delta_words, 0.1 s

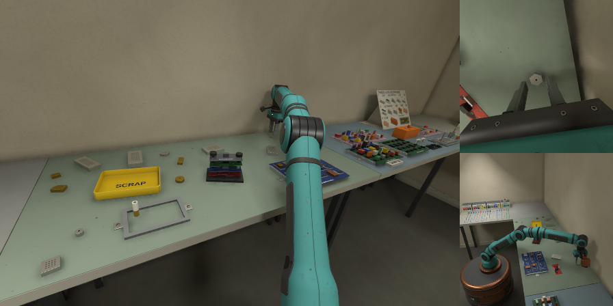R 285 400 1144, 0 100 0, -34 0 94, 37. Base. Camera 436, 4 44 90, 100 -8 0

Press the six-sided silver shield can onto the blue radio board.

R down 1 B500500500
